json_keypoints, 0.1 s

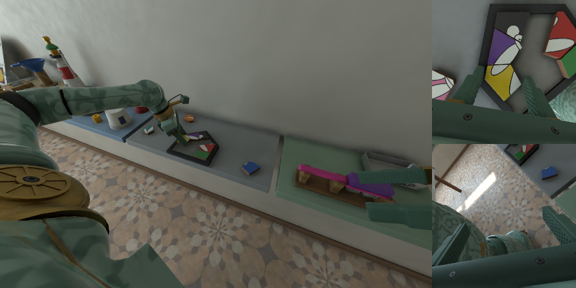R 434 -54 229, -19 80 -57, 92 -6 -39, 110. L 488 450 27, 30 -22 -93, -60 -80 0, 59. Camera 196 52 435, 57 46 -68, 62 -78 0
{"right": {"points": [456.8, -149.8, 296.6, 374.0, -49.9, 254.3, 493.2, -57.5, 202.9]}, "left": {"points": [452.1, 476.2, 138.3, 464.0, 417.9, 26.9, 511.3, 481.1, 26.8]}}

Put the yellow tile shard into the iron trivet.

{"right": {"points": [457.0, -149.8, 296.6, 374.2, -49.9, 254.3, 493.4, -57.5, 203.0]}, "left": {"points": [451.9, 475.8, 144.7, 463.7, 417.4, 33.3, 511.1, 480.6, 33.2]}}
